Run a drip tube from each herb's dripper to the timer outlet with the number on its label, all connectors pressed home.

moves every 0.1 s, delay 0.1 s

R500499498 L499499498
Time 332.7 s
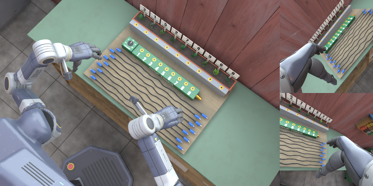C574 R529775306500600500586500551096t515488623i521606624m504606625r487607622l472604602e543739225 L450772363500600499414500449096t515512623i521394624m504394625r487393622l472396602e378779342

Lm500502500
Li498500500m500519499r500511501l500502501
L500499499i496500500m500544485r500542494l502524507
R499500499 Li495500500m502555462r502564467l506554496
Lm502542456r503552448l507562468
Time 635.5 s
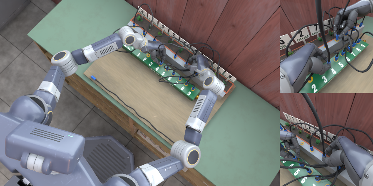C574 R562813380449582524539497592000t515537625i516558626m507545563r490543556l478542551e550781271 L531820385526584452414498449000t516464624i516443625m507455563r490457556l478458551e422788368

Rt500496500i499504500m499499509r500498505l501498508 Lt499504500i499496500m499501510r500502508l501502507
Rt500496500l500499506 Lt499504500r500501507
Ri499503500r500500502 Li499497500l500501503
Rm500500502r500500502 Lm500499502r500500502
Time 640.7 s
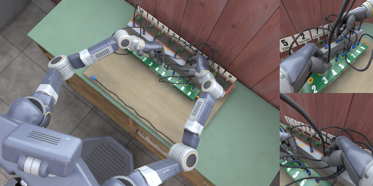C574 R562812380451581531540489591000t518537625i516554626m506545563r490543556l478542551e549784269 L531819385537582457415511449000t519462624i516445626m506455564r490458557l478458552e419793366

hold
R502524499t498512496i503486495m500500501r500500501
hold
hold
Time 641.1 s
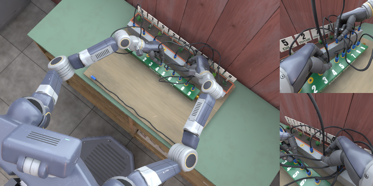C574 R562812380451581532540489591000t519538625i518555626m506545563r490543556l478542551e549784270 L531819385537582457415512448000t519462624i516445626m506456566r490458558l479459553e419793365

Lm500500501r500500501l500500501
hold
hold
hold
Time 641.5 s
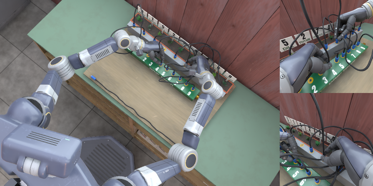C574 R563812379451581532540489591000t520538624i519555627m506545563r490543557l478542551e549784269 L531819385537582457415512448000t519462624i516445626m506456567r490458559l479459554e419793365

R500521500m500500499r500500499 L500521499i501509497
R500519500t496507497i500490496m500499502r500499501l500499501 L500519499t496495498i501505498m500500502r500501502l500501501
R499515500t496500499i499499498m500500506r500499504l501499503 L500515499t496501499i500498499m500501504r499500503l500500503
R499510501t495495500i498505499m500499510r500498505l501498507 L500510498t496504500i500494500m500502504r500501506e499498501
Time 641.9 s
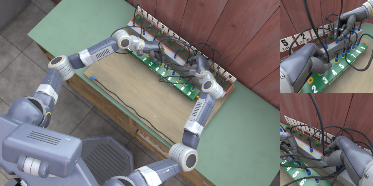C574 R562812379451581531540489591000t520538624i519555626m506544564r490542557l478541552e549784269 L531819385537583457415511449000t519463624i516445626m506456568r490459560l478460555e419793366

R498505501i498506499m500499508r500499504l501499504 L501505498t495505500i499494500m500501504r500501505l500500503e499496502
R498500500t494495501i498507500m500500506 L501500499t495505501i499495500m500500502
R500493498t494497500i497504500m500500504r500500502l500500502 L499489501t496503500i499498500m500499502
R503484495i498501500m500500503r500500502 L494482503i499500500l501500501
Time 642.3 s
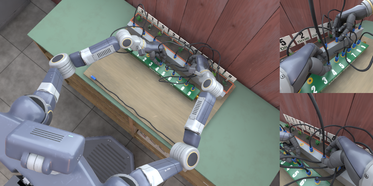C574 R562812380451582529540492591006t515531625i516561625m506544574r490541562l479540556e549784269 L531820386534583456414508449006t515469625i516439625m506457573r490460566l478460558e419792366

R508477492500500499500t498501499i499499500r500500502 L490476507501500500500t499499500m500499501
R513472490t501501500i500499500m501500500r500500502l500500501e508483499 L487470512502500501500t501499500i500501500l500501501
R519466487499500498500t502502500i500499500m500500499r500500502l500500501e510478498 L485464517502499501500t502498500l500501501
R523461485499500498500m500500498e510474499 L483459520502499501500
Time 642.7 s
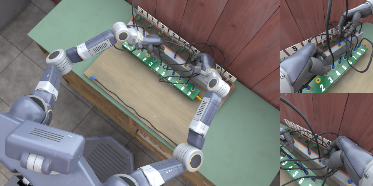C574 R567802377452583529540492591006t513532624i515561625m507543576r490541564l478540559e552779268 L527808390533585458415509449006t513468624i515439625m506456574r490460566l478461559e417787369

R524456484498500496500r500499501 L481456521502500502500
R522455483496501495500r500499501 L481455522502499503500
R520454482495502493500 L482454521504499504500e500465511
R520454480494502491500 L482454521506498506500e500460510
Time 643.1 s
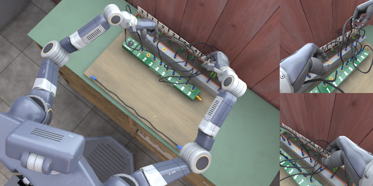C574 R578783370457587525540493591004t514533624i515561625m506544574r490540566l478540559e556767267 L519789400531587462415507448005t515467624i515439625m506456574r490460566l478461560e414776374

R518455479493502489500 L482454521508497508500e502459507
R515457478492503488500 L482455520510497509500e506458505
R508463473491503487500 L481457516511497510500e505460503
R500471469491502487500 L479461510511497511500e503463500
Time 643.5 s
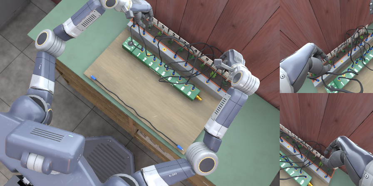C574 R587764360474595517543496590004t515533624i515561625m506544574r490540566l478540559e559751265 L511769410521594475417504445005t515467624i515439625m506456574r490460566l478461560e414758377

R490482463492502487500 L475470499511497511500e492471499
R482490458492503487500 L471478488511496511500e484479499
R476496455491503487500e508493463 L466488476512496511500e476485499
R472500454491503488500e505493465 L463496468512497511500e470489498
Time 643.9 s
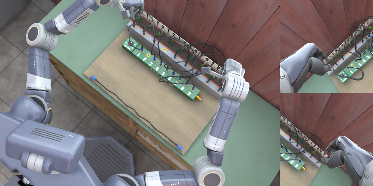C574 R583757343495600505546498589004t515533624i515561625m506544574r490540566l478540559e562745252 L499757409506600492420500441005t515467624i515439625m506456574r490460566l478461560e410745377

R472505455491502488500e503495467 L462502464511497511500e470490496
R473511456491502488500 L462508464510497511500e475495496
R475518458491503488500 L465515466510497511500e479501497
R477524461491503488500 L467522468511496511500e485505498
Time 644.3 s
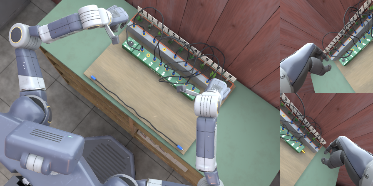C574 R572760323514599491550500587004t515533624i515561625m506544574r490540566l478540559e564743236 L481759395489599510423498436005t515467624i515439625m506456574r490460566l478461560e397741376

R478530462491502488500 L469529469511496511500
R478533463491502488500 L470534470510497511500
R478534464491503488500 L471537471510497511500
R479536465491503488500e499500491 L472538472511497511500
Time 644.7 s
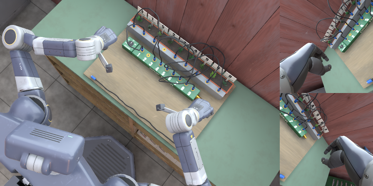C574 R563773306532592478554501584004t515533624i515561625m506544574r490540566l478540559e563744226 L467772382472593526427497432005t515467624i515439625m506456574r490460566l478461560e390742375

R481539469491503488500e499495499 L475540475511497511500e509491500
R483542473491503488500e500489511 L479543477511496511500e520487502
R485546478491503488500e500486526 L483547480510496511500e535484503
R486549482491503488500e501486542 L487550483510497511500e551482502
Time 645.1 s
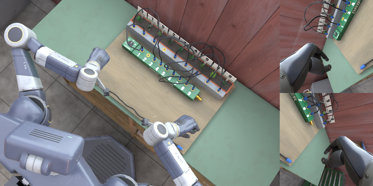C574 R556791292548580464558502581004t515533624i515561625m506544574r490540566l478540559e563741225 L456790372456581539431498427005t515467624i515439625m506456574r490460566l478461560e393740375

R487549485492502488500e498488556 L489550486510497511500e564487500
R489548486493502489500e494498563 L489549488509496510500e569498496
R492546488494503491500e494517555 L491547491508497508500e561514495
R495543492495503493500e496531541 L494543493507498506500e546529496
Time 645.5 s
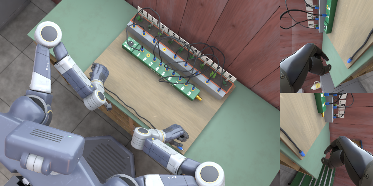C574 R551812286560566454561500579004t515533624i515561625m506544574r490540566l478540559e562737248 L451812367442566548435499424005t515467624i515439625m506456574r490460566l478461560e419735375

R496536495496502495500 L496536495504498504500e528533497
R497529497497501497500 L498529498502499502500e517527496
R498520499498500498500 L499520499502499501500
R499512499 L499512499501499501500
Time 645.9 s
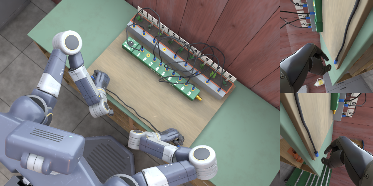C574 R550826284563559449563500578004t515533624i515561625m506544574r490540566l478540559e560750262 L450826366438560551437500423005t515467624i515439625m506456574r490460566l478461560e434747373

R499506499 L499505499
hold
hold
hold
hold
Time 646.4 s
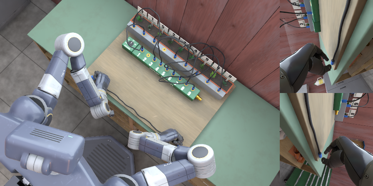C574 R550829284563559449562500578004t515533624i515561625m506544574r490540566l478540559e559754263 L450828366437559551437500422005t515467624i515439625m506456574r490460566l478461560e436750373

hold
R500500500 L500500500
hold
hold
L499500500
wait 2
R499502500 L499503499
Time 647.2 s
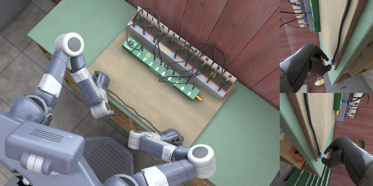C574 R551829284563559449562500578004t515533624i515561625m506544574r490540566l478540559e559753263 L450829366437559551437500422005t515467624i515439625m506456574r490460566l478461560e435750373

R499506501500501500500 L499507499
R499509500 L499509500
R499509500 L498509500
R499507500 L498507499
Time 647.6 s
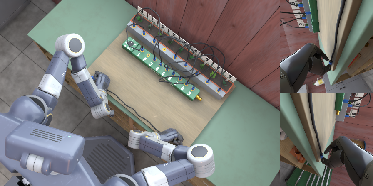C574 R551831284563559449563500577004t515533624i515561625m506544574r490540566l478540559e559756264 L450831366437559551437500422005t515467624i515439625m506456574r490460566l478461560e436752373

R499505499 L499505499
L500503499
hold
hold
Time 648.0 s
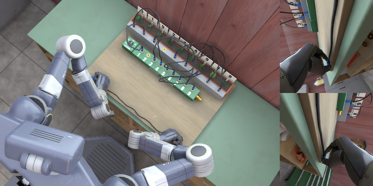C574 R550833284563558449563500578004t515533624i515561625m506544574r490540566l478540559e559757264 L450833366437559551437501422005t515467624i515439625m506456574r490460566l478461560e436754373

Rt501504500i501496500 Lt500496500i500504500
Rt501505500i501495500 Lt500495500
Ri501495500 Li501505500
Rt501503499i501497499 Lt501497499i501504499
